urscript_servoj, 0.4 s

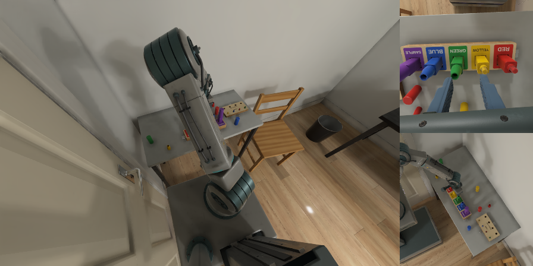R joints -27 35 -44 114 34 45 136, 510 -66 172, 0 -1 -100, -12 99 -1, 40. Torso joints 595. Base. Head -19 55. Camera -9 127 775, 54 -18 -82, -32 -95 0
servoj([-0.4709, 0.6104, -0.7765, 1.9933, 0.5920, 0.7767, 2.3679])
rq_move(162)
set_torso([0.595])
set_base([0.000, 0.000, 0.0000])
set_head([-0.3303, 0.9662])

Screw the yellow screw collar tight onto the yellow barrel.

servoj([-0.4709, 0.5184, -0.5593, 2.0708, 0.4311, 0.6715, 1.8018])
set_base([0.000, 0.000, 0.0003])
